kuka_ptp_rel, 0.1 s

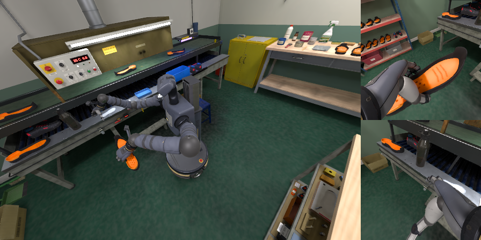R joints 73 34 -30 86 31 -110 79, 662 -319 930, 31 30 -90, 56 -83 -9, 96, tips 15 -36 106, 21 130 107, 4 131 108, -13 131 104, -31 125 83. L joints -27 130 40 120 101 -40 74, 501 155 913, -1 -43 -90, -100 -5 4, 65, tips 15 -5 124, 21 -87 126, 4 -84 126, -12 -83 121, -27 -88 110. Torso joints 449. Base. Camera 319 730 1592, -27 -66 -70, -88 47 -10

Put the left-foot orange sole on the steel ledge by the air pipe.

R: PTP_REL {A1 -0.06, A2 0.05, A3 0.04, A4 -0.09, A5 0.03, A6 0.11, A7 -0.06}
L: PTP_REL {A1 -0.07, A2 0.18, A3 0.05, A4 -0.07, A5 0.01, A6 0.03, A7 0.09}
L: GRIP(50.1)
SET_base({forward 29.2, left -0.1, turn_left -0.49})
